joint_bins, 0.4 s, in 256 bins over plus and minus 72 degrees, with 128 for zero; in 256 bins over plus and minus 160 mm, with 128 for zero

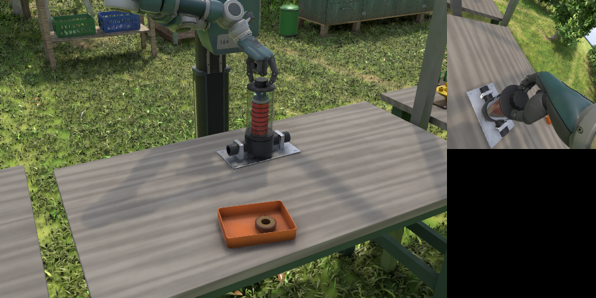R joints 120 45 -111 139 -110 55 -113, 387 -9 262, 0 1 -100, 80 61 0, 48, tips 15 15 125, 24 78 125, 6 78 125, -10 40 66, -22 39 59. Torso joints 674. Base. Camera 1605 -614 738, -82 32 -47, 37 93 -1

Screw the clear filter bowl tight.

128 127 128 129 126 131 134 81 128 138 128 128 119 128 128 118 128 128 128 128 128 128 128 128 128 128 128
